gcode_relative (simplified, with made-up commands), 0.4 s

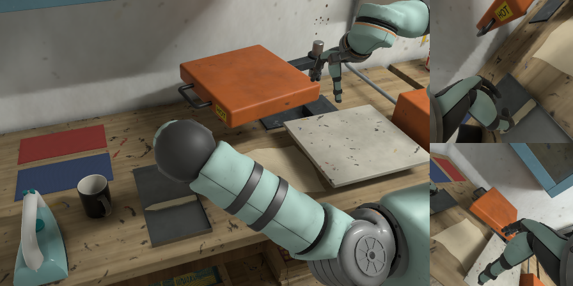R 399 75 377, 0 0 -100, 100 0 0, 81, tips 13 -10 103, 18 89 104, 3 90 105. L 505 391 114, -1 1 -100, -100 -1 1, 14, tips 14 -21 90, 15 -57 90, 5 -37 61. Camera -271 556 832, 75 -24 -61, -32 -95 -1

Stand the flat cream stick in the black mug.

T1 G91 G1 X-0.2 Y0.5 Z0.1
T2 G91 G1 X15.9 Y-4.8 Z-71.0 A0.0 B0.0 C0.0 S20.5
